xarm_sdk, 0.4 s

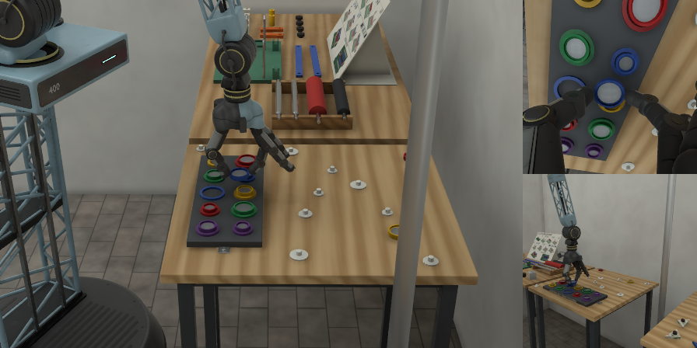R 551 109 70, 1 1 -100, 78 63 1, 42, tips 0 -34 176, 30 116 164, 0 31 178, -30 113 166. Camera 1299 -1281 934, -39 78 -49, 90 44 0
arm.set_servo_cartesian([550.5, 108.8, 70.0, 179.4, 0.1, 128.8])
arm.set_gripper_position(234)
arm.move_thumb(0.0, -34.2, 176.0)
arm.move_index(30.3, 115.7, 164.1)
arm.move_middle(0.0, 31.0, 177.9)
arm.move_ring(-30.3, 113.2, 166.5)

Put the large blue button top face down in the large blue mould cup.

arm.set_servo_cartesian([508.8, 56.0, 66.0, 179.5, 0.0, 125.7])
arm.set_gripper_position(151)
arm.move_thumb(0.0, -31.7, 175.4)
arm.move_middle(0.0, 27.6, 177.1)
arm.move_ring(-30.3, 118.7, 161.6)
